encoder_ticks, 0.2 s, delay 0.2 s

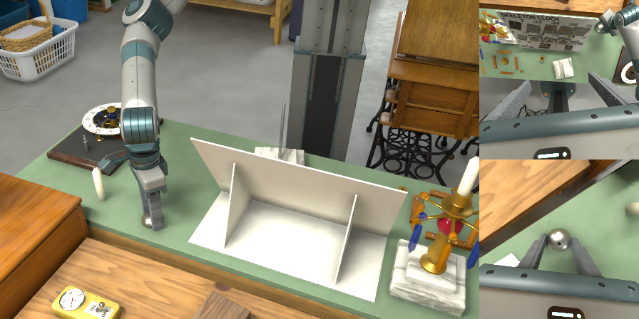R joints 42 36 -54 62 55 -76 71, 646 -393 13, 0 0 -100, -79 -61 1, 55. L joints 101 3 -78 94 -78 102 -87, 513 -99 534, 0 0 -100, 0 -100 0, 128. Torso joints 895. Base. Camera 1381 -69 788, -78 -12 -61, -17 99 1
2528,2454,1435,2756,2673,1180,2855,55,3195,2085,1166,3113,1158,3210,1055,128,895,0,0,2048

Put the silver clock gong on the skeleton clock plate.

2513,2501,1444,2832,2686,1164,2868,45,3196,2085,1166,3114,1158,3210,1057,128,895,0,0,2048
